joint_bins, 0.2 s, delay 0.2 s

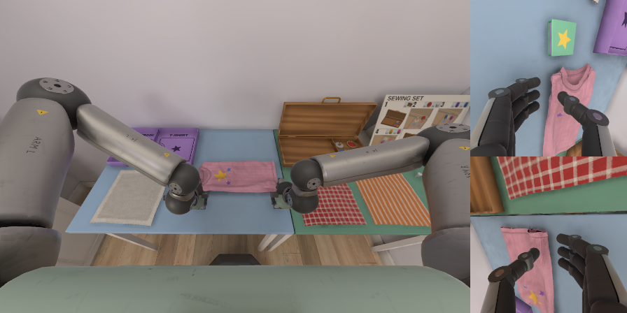R joints 83 42 -112 138 -79 -51 7, 412 -181 841, 48 0 -88, -88 1 -48, 29, tips 0 -24 145, 23 22 147, 0 22 146, -23 22 146. L joints 97 23 -127 137 -72 -46 23, 409 145 843, 48 1 -88, 88 0 48, 28, tips 0 24 145, 23 -22 146, 0 -22 147, -23 -22 147. Torso joints 725. Base. Head 0 52. Camera 130 0 1445, 62 0 -79, 0 -100 0

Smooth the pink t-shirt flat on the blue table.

147 128 125 119 137 171 117 58 128 128 128 128 128 128 128 128 128 128 128 128 135 140 137 119 134 168 106 57 128 128 128 128 128 128 128 128 128 128 128 128 129 128 128 128 128 128
